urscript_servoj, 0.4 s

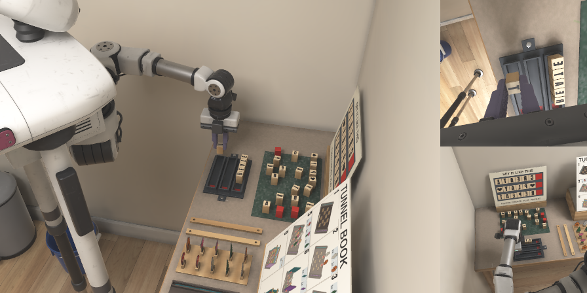R joints -62 95 89 127 86 88 76, 625 -13 77, 0 0 -100, 63 -78 0, 19. Torso joints 621. Base. Camera -41 -838 966, 48 59 -65, 78 -63 0
servoj([-1.0755, 1.6498, 1.5549, 2.2117, 1.4959, 1.5326, 1.3306])
rq_move(211)
set_torso([0.621])
set_base([0.000, 0.000, 0.0000])

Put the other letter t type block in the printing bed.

servoj([-1.0742, 1.6503, 1.5748, 2.2102, 1.5070, 1.5213, 1.3325])
rq_move(225)
set_torso([0.620])
set_base([0.000, 0.000, 0.0001])
